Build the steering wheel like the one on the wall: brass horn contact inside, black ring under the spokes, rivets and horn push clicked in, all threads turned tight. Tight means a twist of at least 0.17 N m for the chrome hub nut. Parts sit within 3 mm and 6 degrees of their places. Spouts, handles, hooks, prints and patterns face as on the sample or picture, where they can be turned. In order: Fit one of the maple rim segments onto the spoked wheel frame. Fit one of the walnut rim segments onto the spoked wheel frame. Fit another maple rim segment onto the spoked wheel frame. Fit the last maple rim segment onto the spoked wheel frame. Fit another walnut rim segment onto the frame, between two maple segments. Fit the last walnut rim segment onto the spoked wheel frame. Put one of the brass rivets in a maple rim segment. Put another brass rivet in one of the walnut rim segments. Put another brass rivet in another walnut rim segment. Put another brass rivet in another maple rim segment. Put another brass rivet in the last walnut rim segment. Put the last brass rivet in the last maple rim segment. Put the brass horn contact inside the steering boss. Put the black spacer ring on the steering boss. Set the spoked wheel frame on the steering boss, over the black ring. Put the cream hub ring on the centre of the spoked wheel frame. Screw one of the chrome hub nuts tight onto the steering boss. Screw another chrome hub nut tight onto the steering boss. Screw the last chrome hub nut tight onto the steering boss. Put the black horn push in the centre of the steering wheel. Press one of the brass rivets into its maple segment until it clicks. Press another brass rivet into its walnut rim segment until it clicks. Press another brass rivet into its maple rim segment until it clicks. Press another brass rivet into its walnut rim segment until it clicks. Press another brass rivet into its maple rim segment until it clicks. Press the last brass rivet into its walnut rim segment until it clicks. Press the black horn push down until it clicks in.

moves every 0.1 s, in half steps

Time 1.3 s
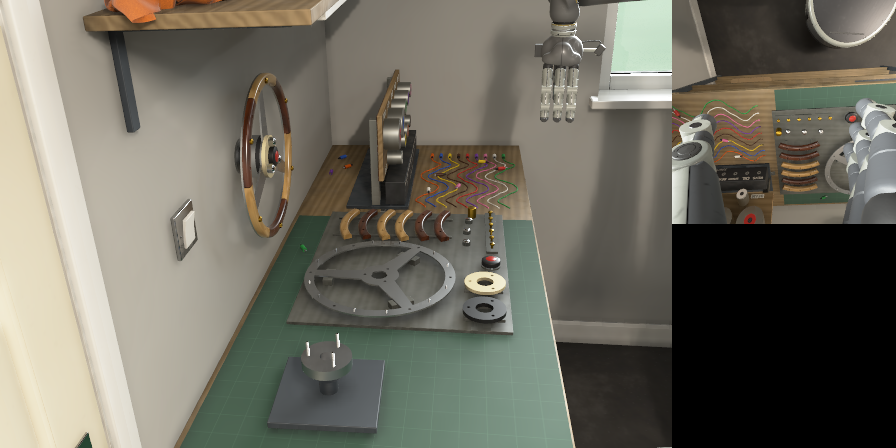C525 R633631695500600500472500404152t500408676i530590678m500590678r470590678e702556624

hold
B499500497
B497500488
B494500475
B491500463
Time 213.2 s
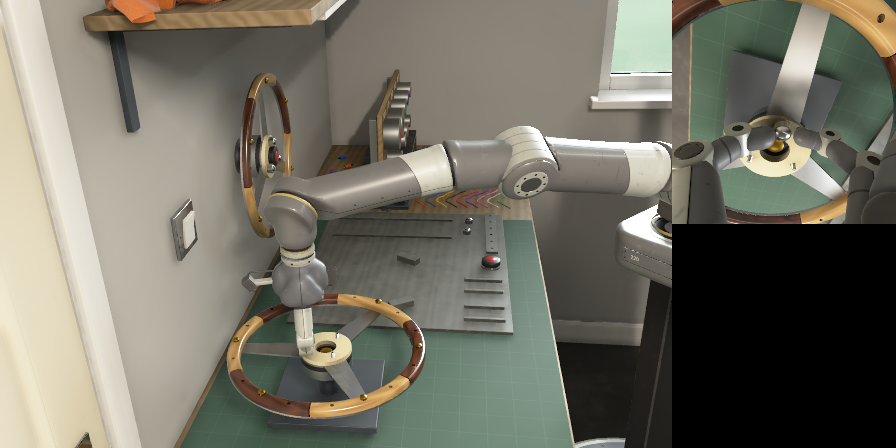C525 R473687524499600503483497598019t500478657i530624658m500520660r470625657e571609535

R500500500500398500500i500501499
R497500501500396500500
R500500500500398500500
R500498500500400500500r500500499
R500498500500402500500
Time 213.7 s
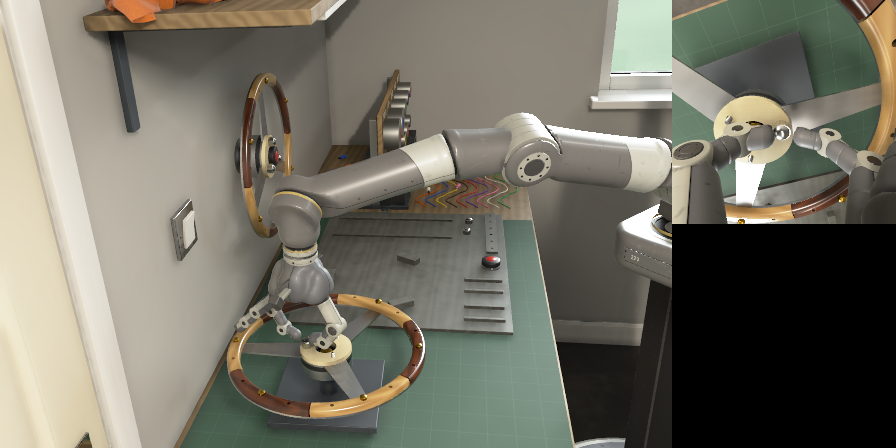C525 R473687524497600501408496540019t500478658i530624657m500520660r470623658e571604537

R500500500501402498500t500500501r500501499
R500500500501402498500
R501500498500402500500
R500500500500402500500
R500498500500404500500
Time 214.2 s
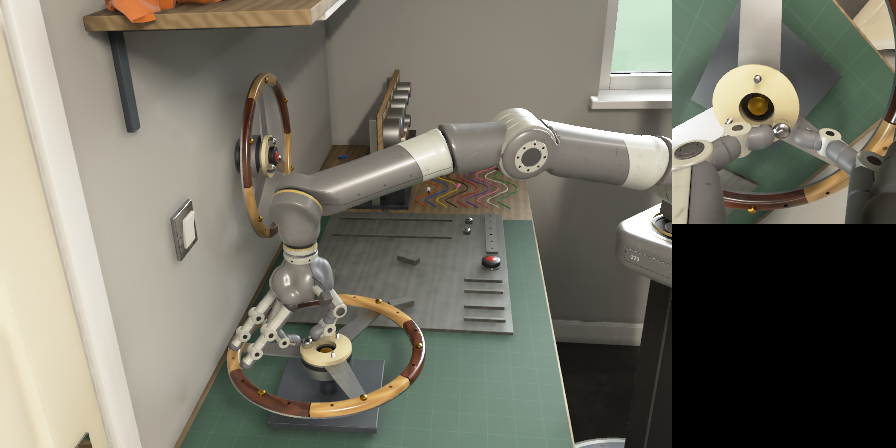C525 R473687524497600499414497448019t500478658i530624657m500520660r470625657e571603541

R500500500500406500500
R501500498500406500500
R501500498501406498500
R500500500501406498500
R500500500500406500500
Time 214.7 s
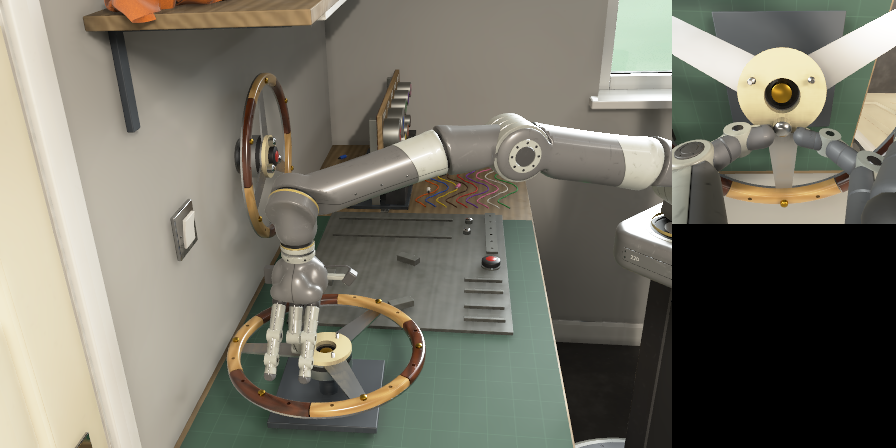C525 R472687524499600497489497401019t500478658i530624657m500520660r470625657e569605545

R503502499500408500500e493512519
R503500499501406498500e491524529
R501500503501402498500e489526528
R499500502500402500500e488526521
R501500498500402500500e492526516
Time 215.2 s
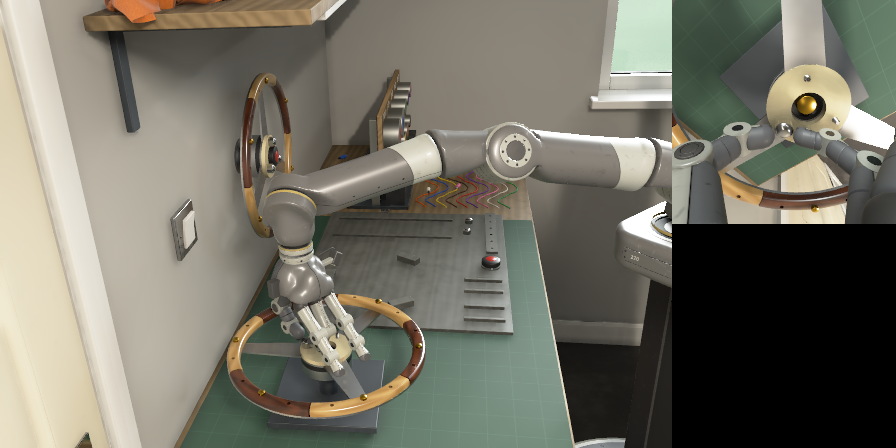C525 R473687524502600498573497432019t500478658i530624657m500520660r470625657e567610551

R502500501500418500500
R502500501500458500500e495512502
hold
R500500500
R500498500500500500500
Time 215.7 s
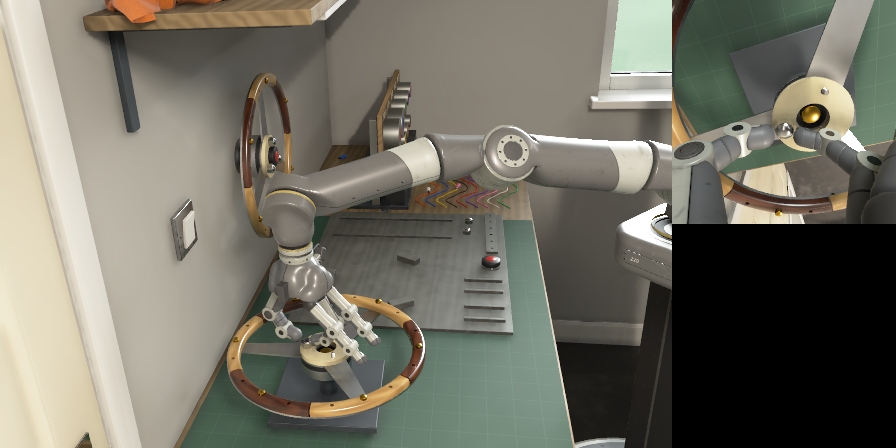C525 R473687524502600499589497455019t500478658i530624657m500520660r470625657e566613553

R500500500
hold
hold
R500500500500510500500t500505500m500495500
R500500500500518500500
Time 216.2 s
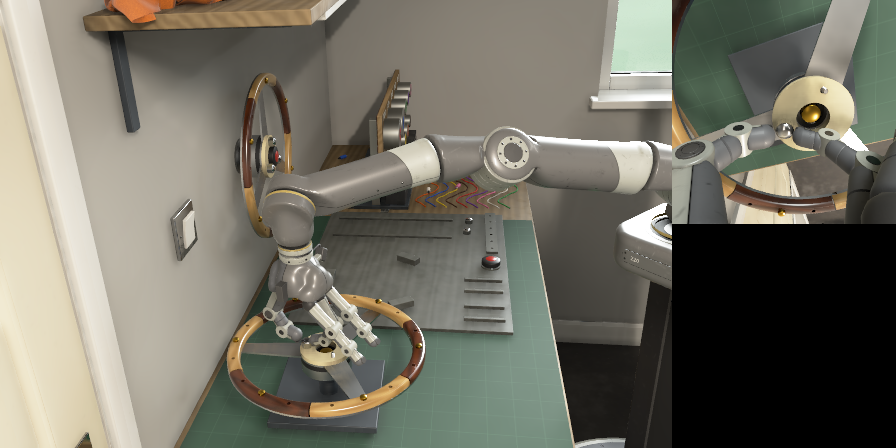C525 R473687524502600499587497451015t500480658i530624657m500518661r470625657e566613552

R500500500500518500500t500505500m500495500
R500500500500524500500t500504499m500500499
R500500500500554500500t500503497i500499501m500493496r500498501e503484499
R501502498500584500500t500510493i500495504m500481489r500494505e505474489
R501500498500596500500t500516488i500493506m500471480r500493506e509472480
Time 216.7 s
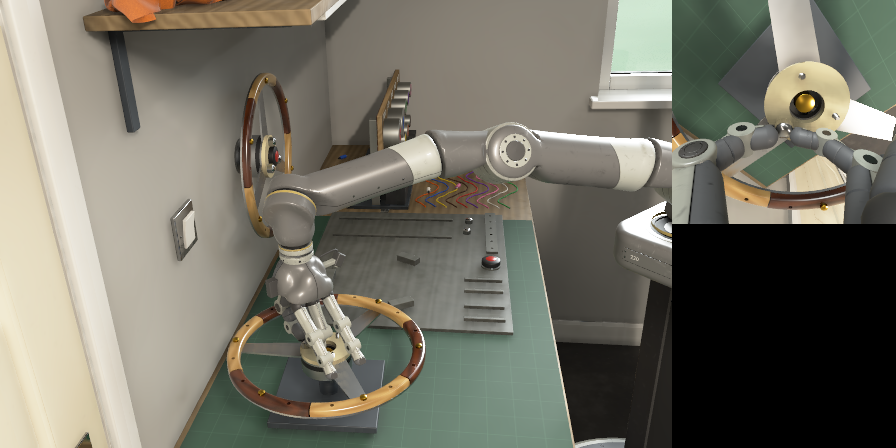C525 R473687524501600498552497414012t500481658i530622660m500516660r470621660e567610551

R500500500500598500500t500519488i500492506m500470479r500492506e511474472
R500500500500598500500t500520487i500492506m500469479r500492506e511478472
R500498500500596500500i500492506r500492506
R501500498500596500500i500492505r500492505
R499500497499594502500i500492505m500469478r500492505
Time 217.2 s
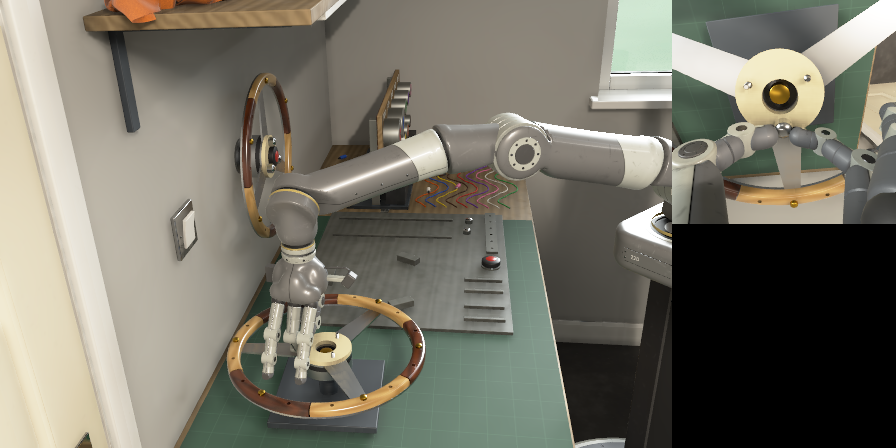C525 R473687524499600498461497408011t500481659i530609669m500516661r470609669e569605546

R499500497499594502500i500492505r500492505
R499500497500594500500i500492505r500492505
R499500497500594500500i500492505r500492504
R499500497500594500500i500494503r500493504
R497500496499596502500
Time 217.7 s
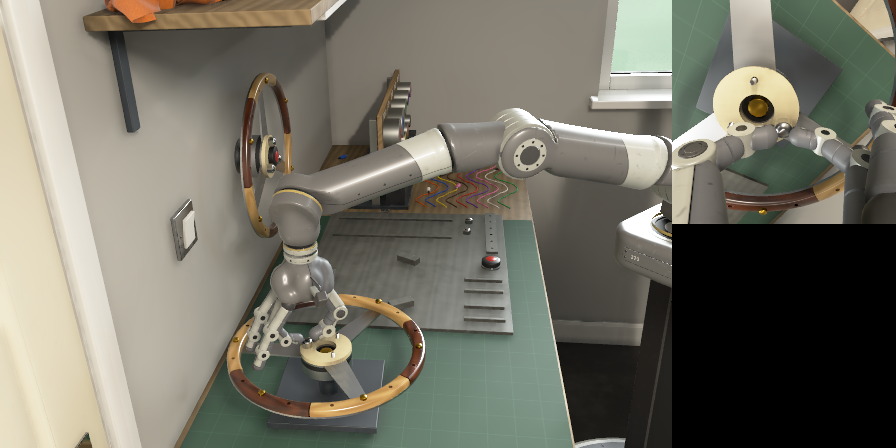C525 R473687524498600499403497475011t500481659i530598675m500516661r470598675e570603542

R497500496499598502500r500496502
R497500496500598500500i500498501r500498501
R496500498500598500500
R495500497501594503500
R495500497501586503500
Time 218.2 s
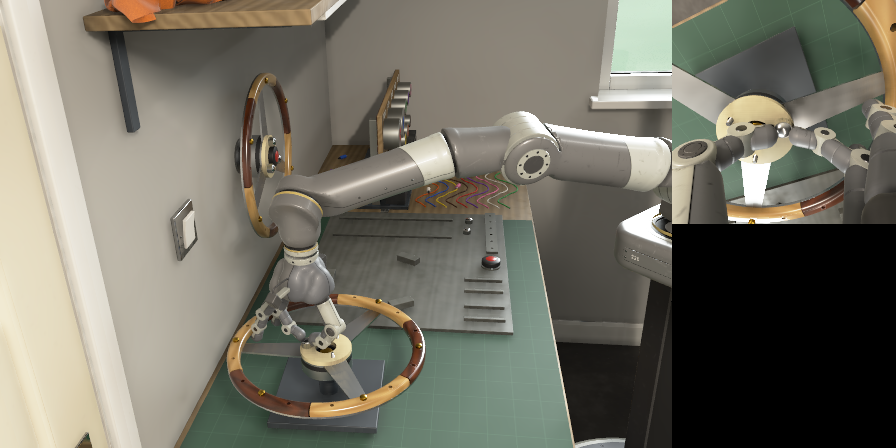C525 R473687524498600502422497562011t500481659i530596676m500515661r470596676e571604539

R495500497502580501500
R495500497500580500500
R495500497499580502500
R494500499502580501500
R494500499502580501500
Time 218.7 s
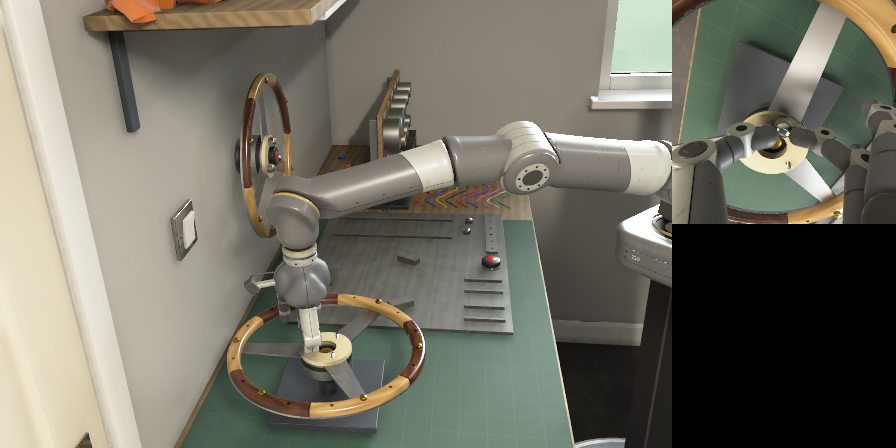C525 R474687524500600503488497599011t500481659i530596676m500516661r470596676e571607536

R494500499502580501500
R494500499502580501500
R496500500502580501500
R496500500499580502500
R495500502499582502500
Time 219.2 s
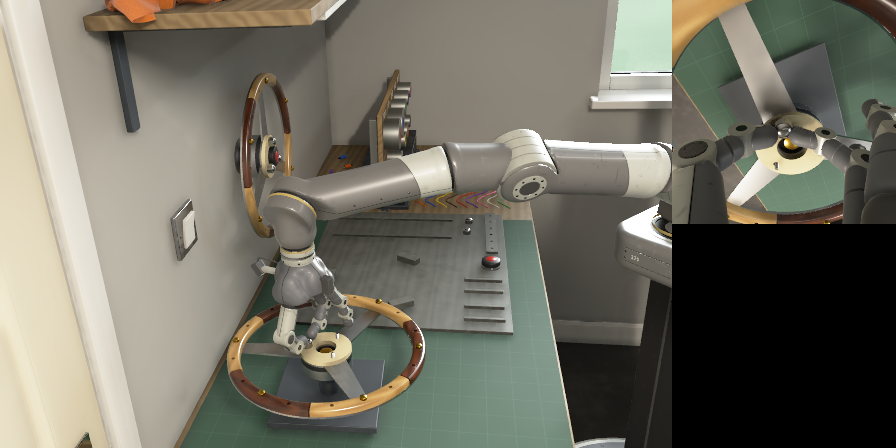C525 R473687524501600502560498580012t500481659i530596676m500516661r470596676e570610535

R497500501500582500500
R498502499501582498500
R498502499500582500500
R499502497500580500500
R500502496500580500500
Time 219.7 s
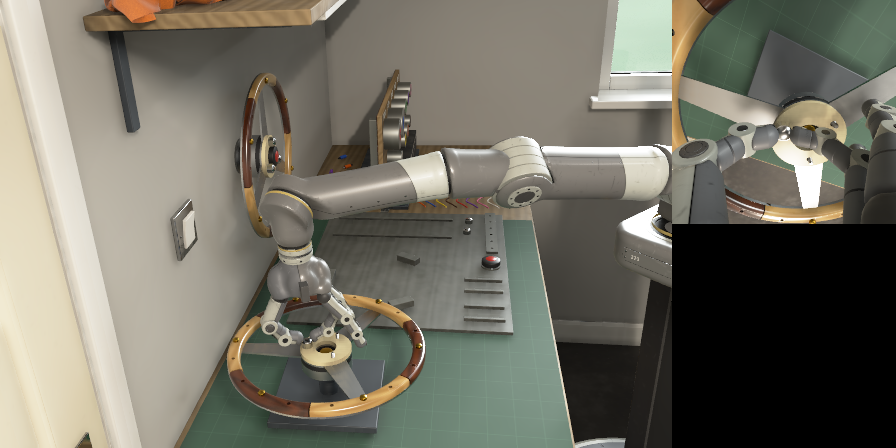C525 R473687525503600500599497515011t500482659i530596676m500517662r470596676e569614536

R500502496500580500500
R500502496500560500500
R499502493500528500500
Ri500499500m500467475r500499500
hold
Rt500519487m500468477
Rt500509494m500483490
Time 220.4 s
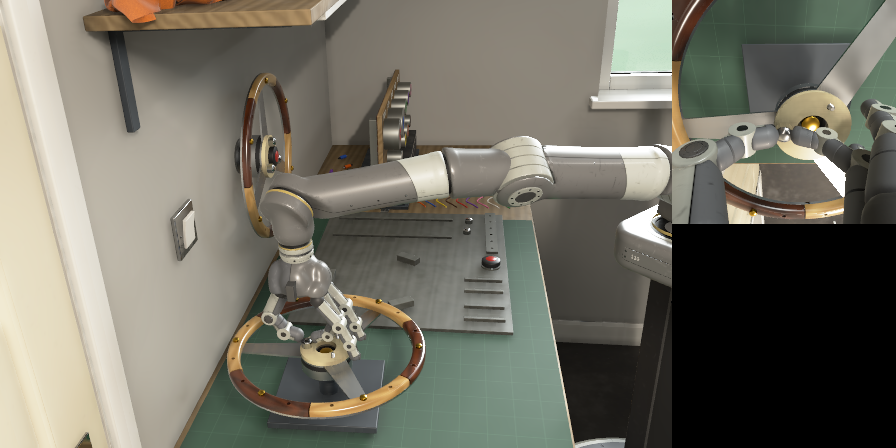C525 R473687525503600500598497480012t500482659i530595676m500517662r470594676e569613536

R498498490t500499500i500501500m500499500r500501500
Rt500498500m500501500
Rt500497500m500503500
Rt500495500m500505500
Rt500495500i500513493m500505499r500513493
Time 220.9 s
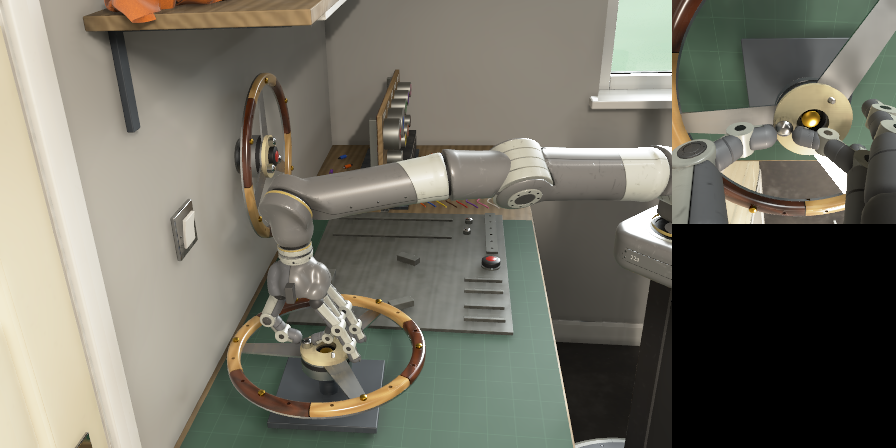C525 R473686523503600499598497480017t500479659i530596676m500520662r470596676e569614535

Ri500520488m500502498r500520488
Rt500499499i500520487r500520487
Ri500514490m500499499r500515489
R501498503i500510492r500511492
Ri500507494r500507494
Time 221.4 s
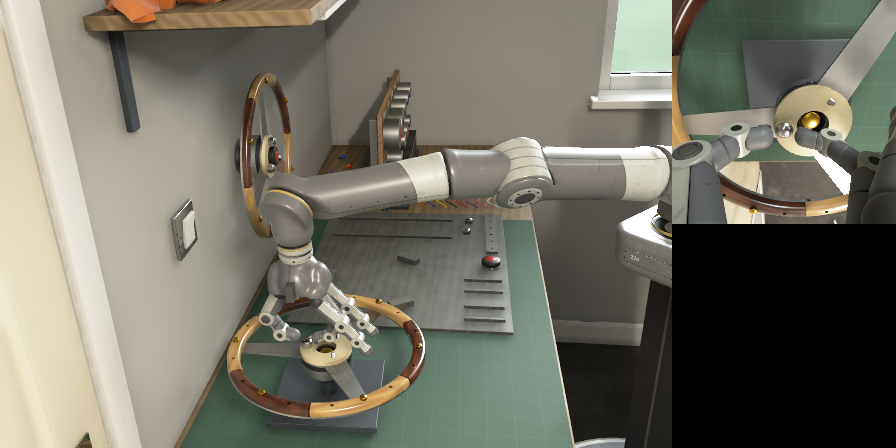C525 R473686524503600499598497480022t500477658i530620661m500521660r470620661e569614536

Rr500504496
Ri500503498
Rr500502499
R502496501t500497500m500503500
R505476504500498500500
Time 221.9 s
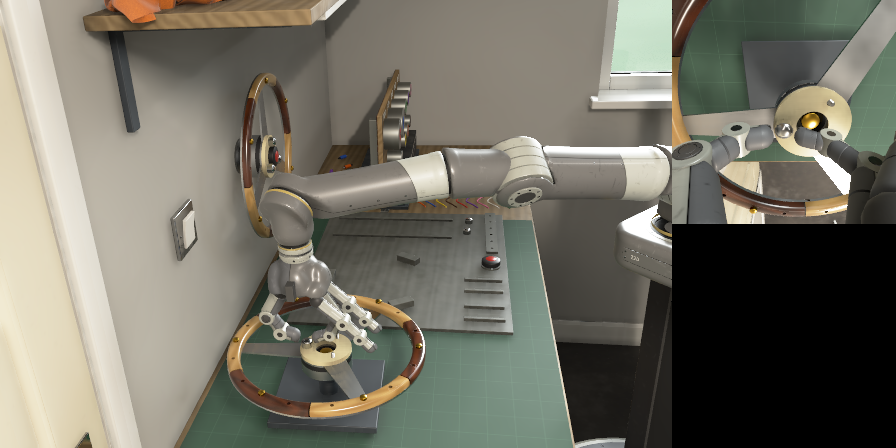C525 R473686524503600499598497480022t500476658i530625657m500522660r470625656e570613535

R507458512500492500500
R519462531500478500500
R529476547500466500500
R535482552500460500500
R543486564501452498500
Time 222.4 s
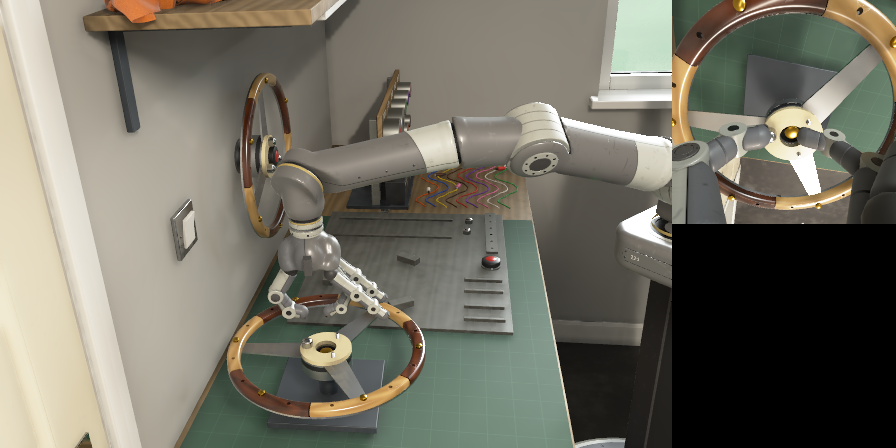C525 R479678533502600500600498504027t500474658i530625657m500524660r470625657e575596534

R553492585503440499500
R562498598500430500500
R568498603501426498500
R568500608501424498500
R567502607501422498500
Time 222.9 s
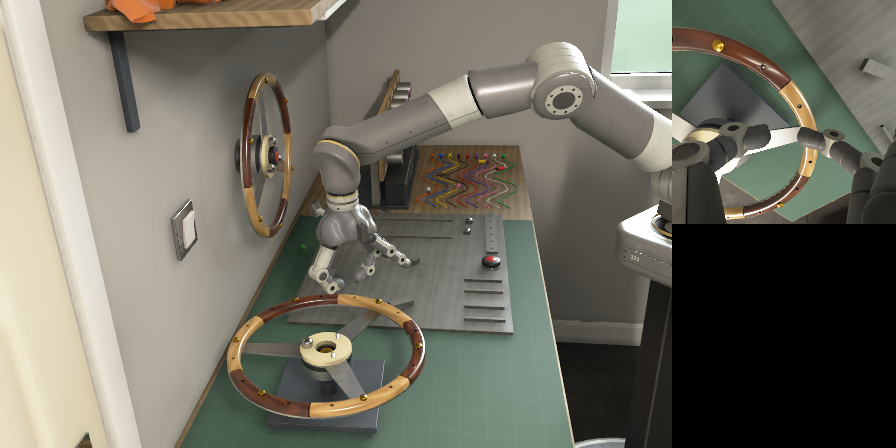C525 R496677560501600501576498565027t500474658i530625657m500524660r470625657e586574542

R568502608501422498500
R568502608501422498500
R568502608503422499500
R567504607501424498500
R568506608501424498500
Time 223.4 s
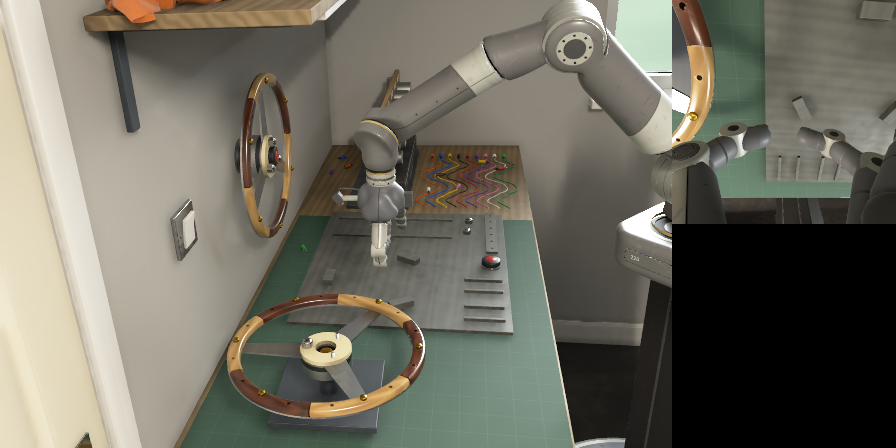C525 R515678590500600503510497599027t500474658i530625657m500524660r470625657e596560560

R568506608500422500500
R567506607500422500500
R567508607501422498500
R567510607501424498500
R566510604500426500500e533492571
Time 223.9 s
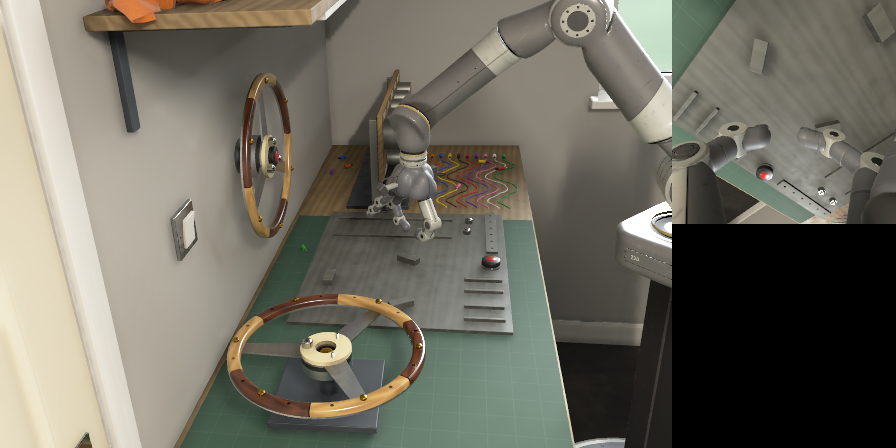C525 R533680620498600502439497579027t500474658i530625657m500524660r470625657e605554579

R565510602500426500500e533496571
R565512602500426500500e530500567
R563518601500426500500e528506566
R563520601500426500500e527512568
R563522601501426498500e528516571
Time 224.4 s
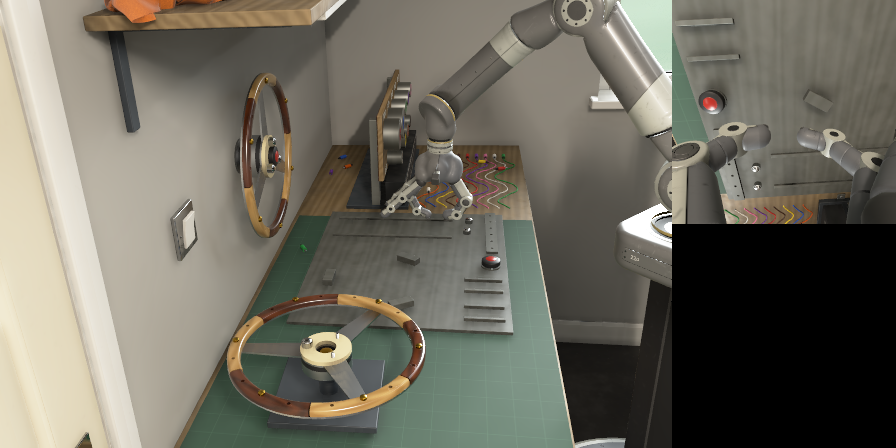C525 R551685648497600500402497520027t500474658i530625657m500524660r470625657e614555598

R564524603502426501500
R564530603502426501500
R565540602500428500500
R560550597500430500500
R552562587502438501500
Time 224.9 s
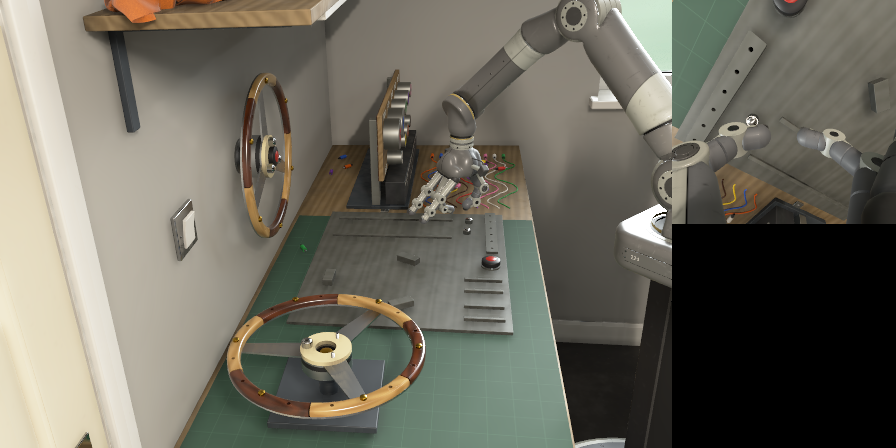C525 R569695676497600498413496451027t500474658i530625657m500524660r470625657e622564620

R543570567502450501500
R526564539502470501500
R510548516503488499500
R501524503
hold
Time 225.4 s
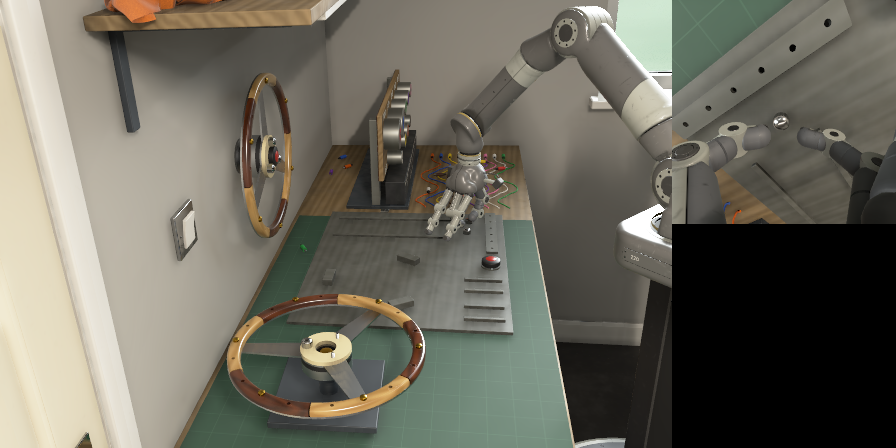C525 R575709686498600498428497431027t500474658i530625657m500524660r470625657e623574631

hold
hold
hold
R498498499
R499498497
hold
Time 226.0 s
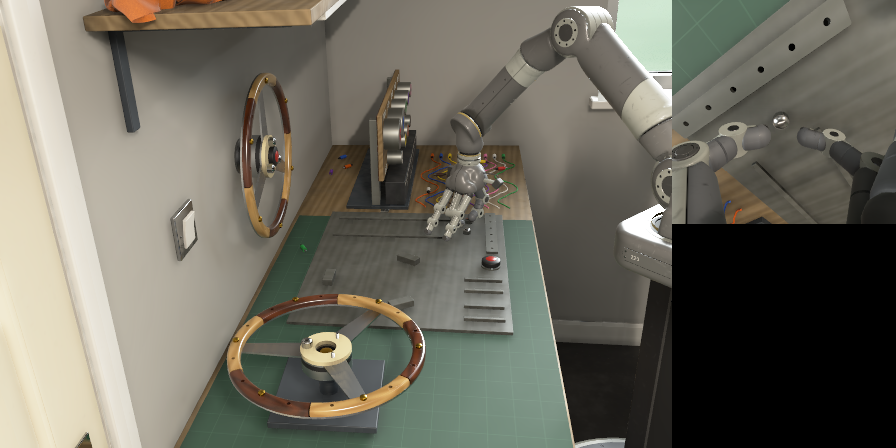C525 R575709686498600498428497431027t500474658i530625657m500524660r470625657e623574631

hold
R500502500
R501512503
R501522503
R502526501499500502500
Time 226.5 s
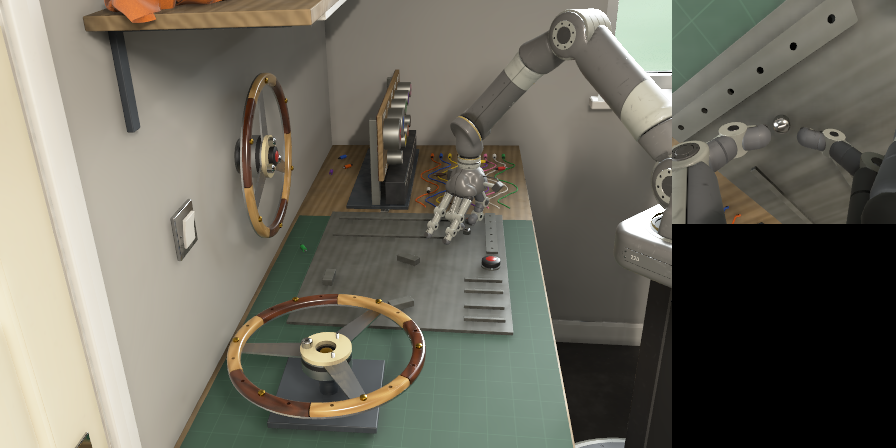C525 R575712686498600498428497431027t500474658i530625657m500524660r470625657e623575632

R500522500
R500512500
hold
hold
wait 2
Rt500506500m500495500
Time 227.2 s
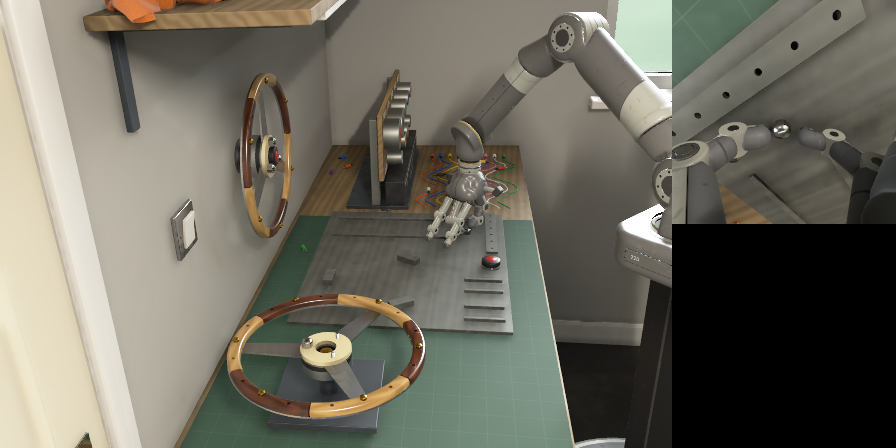C525 R575715686497600498428497431027t500474658i530625657m500524660r470625657e623577633

hold
Rt500506500m500495500
Rm500495500
Rt500503500m500495500
Rm500495500
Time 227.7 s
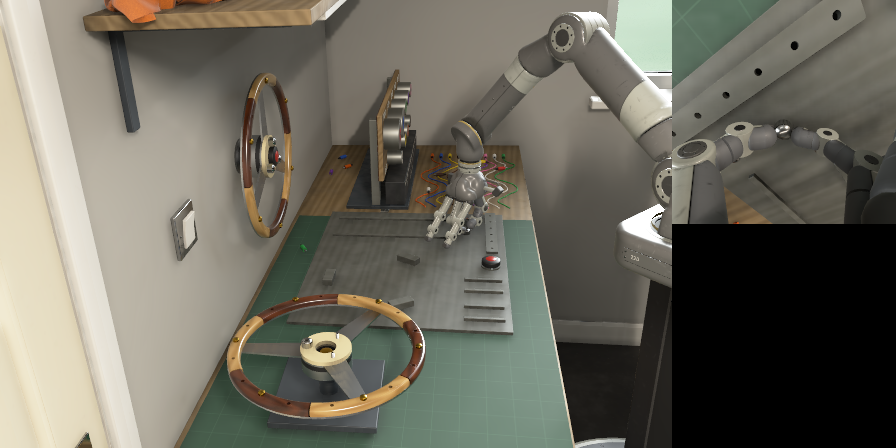C525 R575714686497600498428497431014t500480658i530625657m500517660r470625657e623577633

Rt500499499m500499499
Rt500501498i500498502m500496497r500498502
Ri500495505m500496497r500495504
Rt500503498i500493506m500495498r500493506
Rt500504498i500493506r500493506
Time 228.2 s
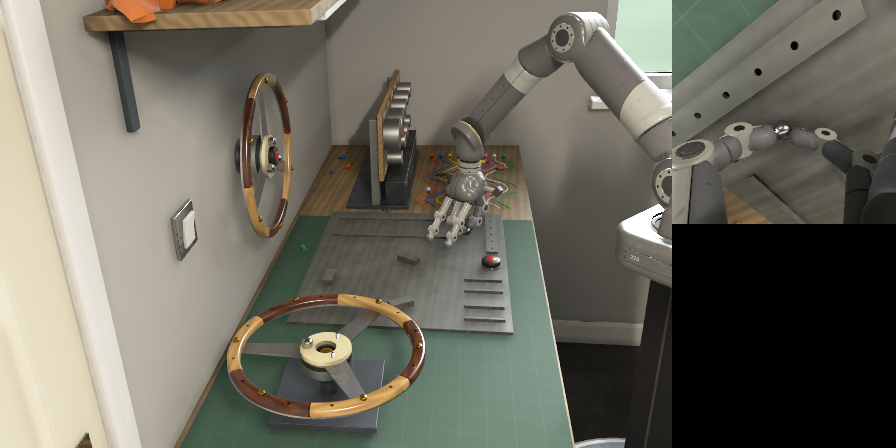C525 R575715686497600498428497431013t500479657i530620661m500516660r470620661e623577633

Ri500492506m500494497r500492506
Rt500505498i500492506m500493497r500492506
R500496500i500493505r500493505
R501480498i500493505r500492505
R498462495500498500500
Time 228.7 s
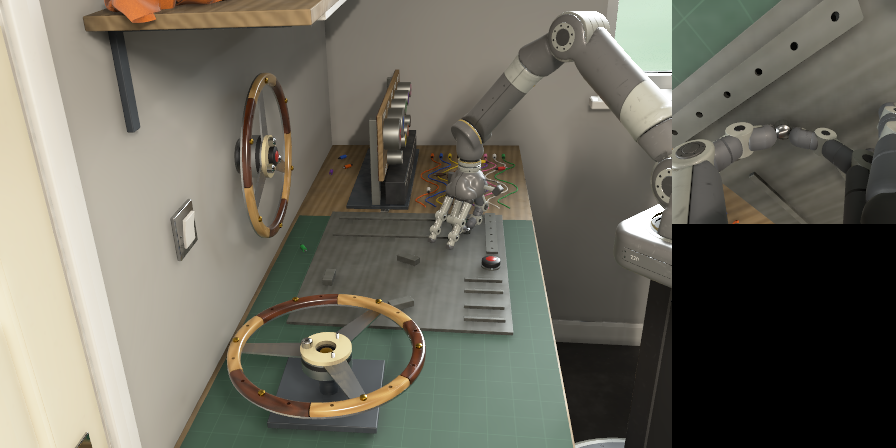C525 R575713686497600498428497431013t500480658i530610669m500516660r470609669e623576632

R490438480500492500500i500496502r500494503
R478424458498486499500i500499500r500494503
R465426435500478500500i500499500r500494503
R456436415501472498500i500495502r500494503
R449448403499468497500i500494503r500494503
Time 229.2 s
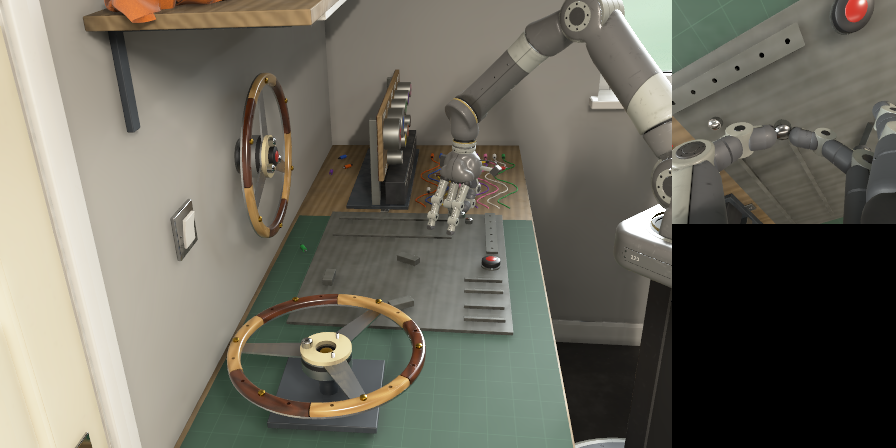C525 R568695672498600498440497420013t500480658i530604672m500516660r470600674e625563620

R447458397498466499500i500494503r500495502
R447466397500466500500i500494503
R445470396500466500500
R444474394498466499500
R446478395498466499500
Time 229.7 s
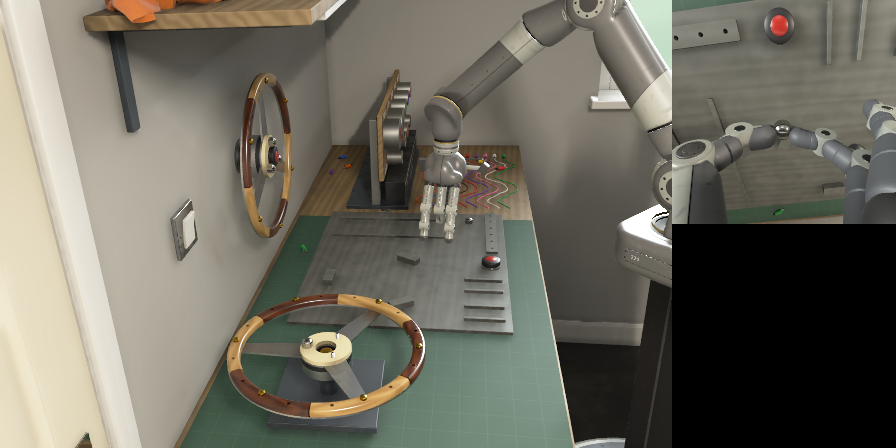C525 R553685643499600498470497405013t500480658i530596676m500516660r470595676e622555607

R444482394500466500500
R444484394500466500500
R444486394498466499500
R444486394498464499500e476504480
R444488394499464502500
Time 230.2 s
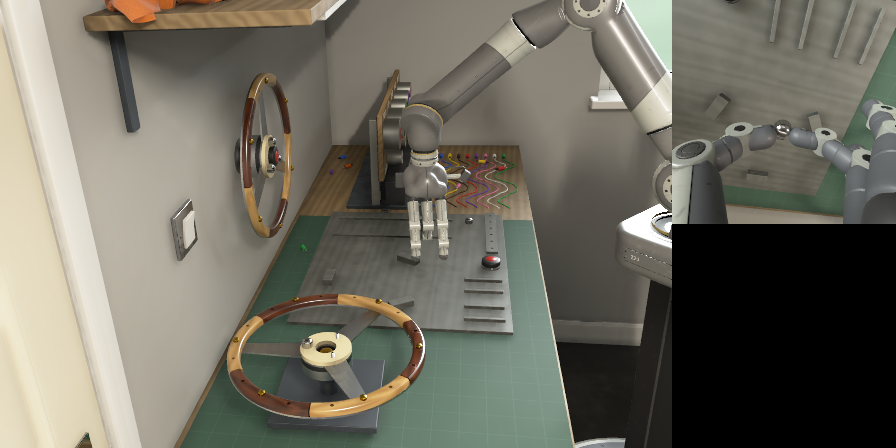C525 R537681614500600497503497400013t500480658i530596676m500516660r470595676e616554598

R444490394499466502500
R443492391500466500500
R445494392498464499500
R444494394497464501500
R444494394499466502500
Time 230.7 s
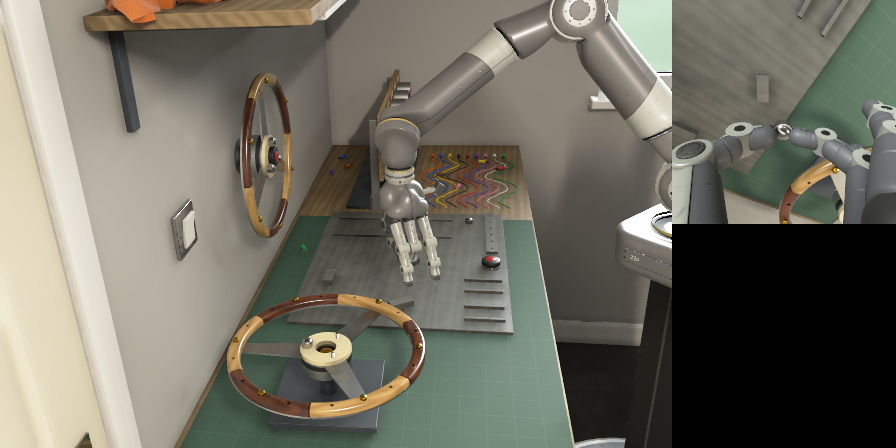C525 R522679584501600497536497407013t500480658i530596676m500516660r470595676e605558591

R443494391500466500500
R443496391500464500500
R444498394499464502500
R444498394499466502500
R445498392499466502500
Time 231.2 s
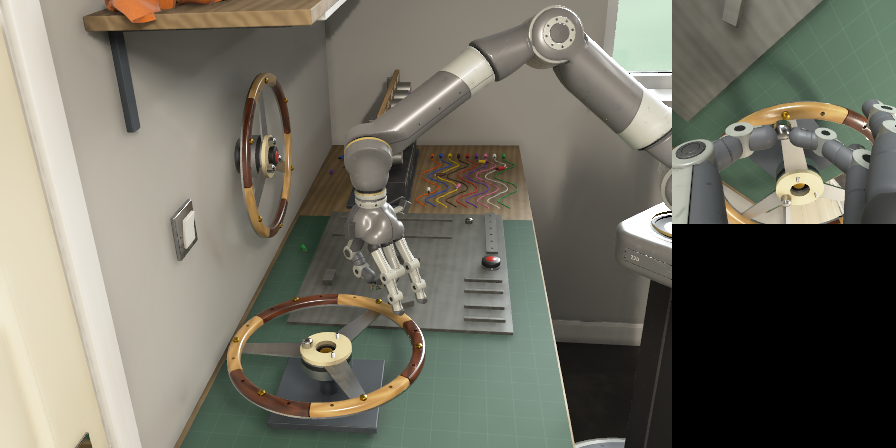C525 R506677554502600497565497424013t500480658i530596676m500516660r470595676e591567581

R443498391499464502500
R444498394502464501500
R444502394502466501500
R447508397499468502500
R452514409499470502500
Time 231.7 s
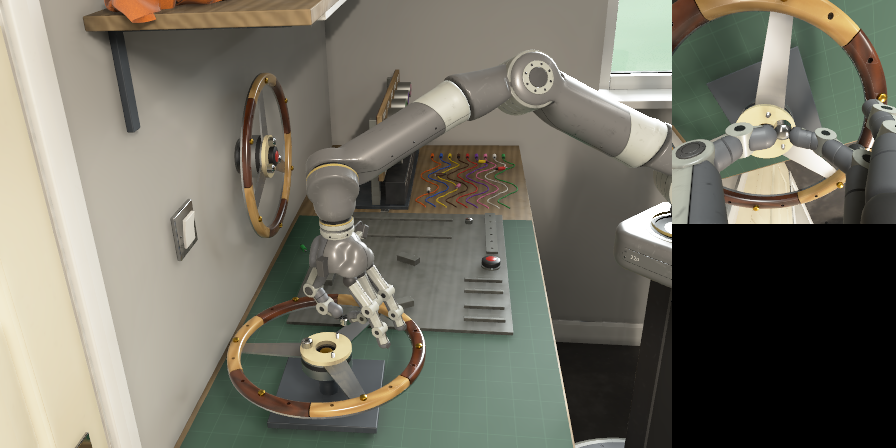C525 R491678524503600499587497450013t500480658i530596676m500516660r470595676e576584563

R466520435499478502500
R480524462499488502500
R489516486
R496504498499498502500
hold
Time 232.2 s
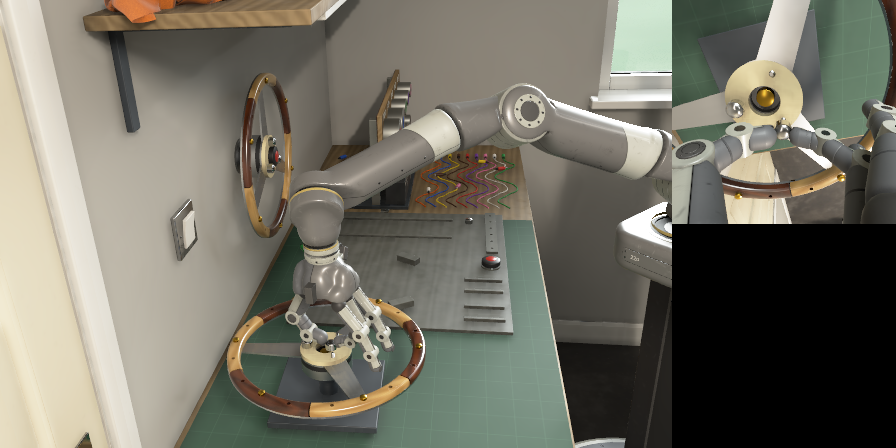C525 R485682514503600499592497461013t500480658i530596676m500516660r470595676e572594554

hold
R500508500
R500514500
R500514500
R502510501
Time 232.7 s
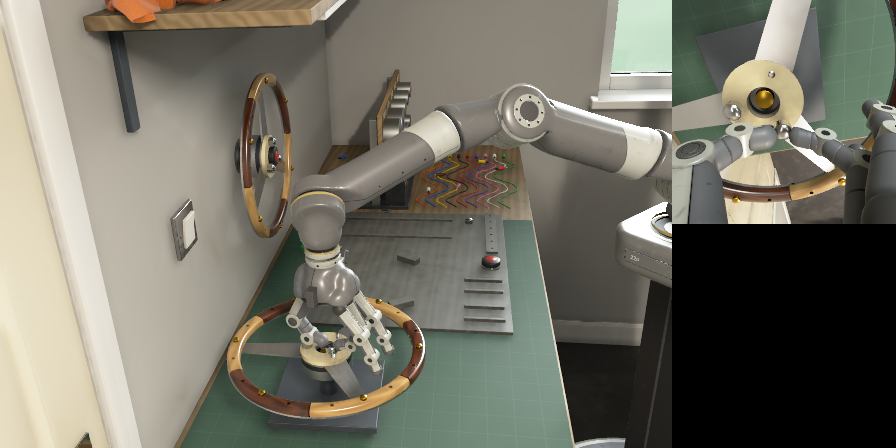C525 R485684514503600499592497461013t500480658i530596676m500516660r470595676e572595554

R502510501
R500510500
hold
R500502500
hold
hold
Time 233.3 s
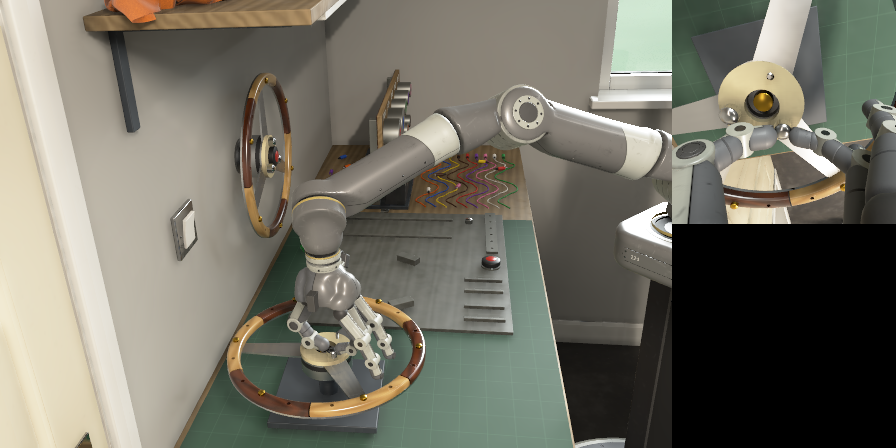C525 R485686514503600499592497461012t500480658i530596676m500515660r470595676e571595555

hold
R500500500500528500500e500500504
R498500499500560500500
R498502499500582500500e509484476
R500502500500598500500e517472455
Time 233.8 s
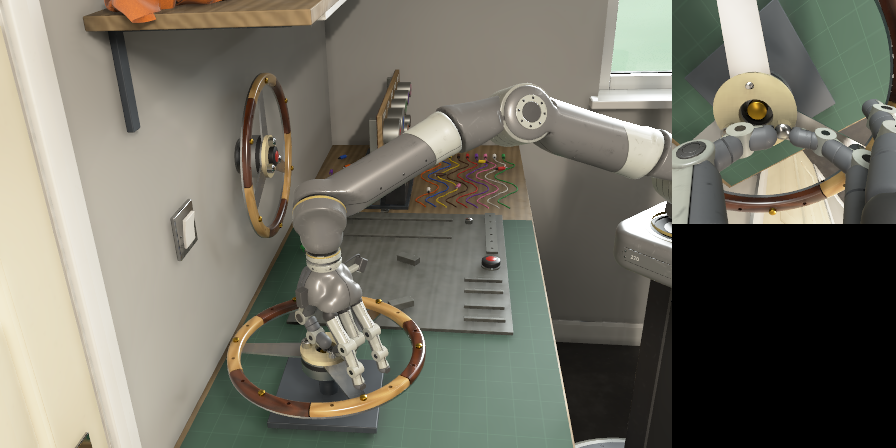C525 R485686514502600497563497422012t500480658i530596676m500516660r470595676e572594553

R498500499502602501500
R498500499500598500500
R498500499500596500500
R498500499500596500500
R498500499500596500500
